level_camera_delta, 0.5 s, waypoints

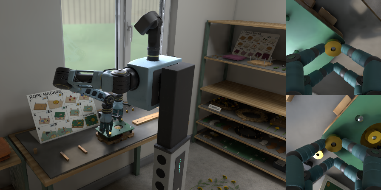R -138 742 1552, 0 100 0, -9 0 -100, 21, tips 18 -18 130, 19 19 131, -19 6 126, -19 -5 126. L -191 741 1356, -4 100 0, -18 0 -98, 21, tips 18 18 130, 19 -19 131, -19 -5 126, -19 6 126. Base. Camera 820, 1 34 94, 100 -4 0

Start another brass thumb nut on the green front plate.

R501500506501536499485t500517494i500469485m500487493r500513493 L501501506499537500485t500481493i500529486m500513493r500487493 B500500500
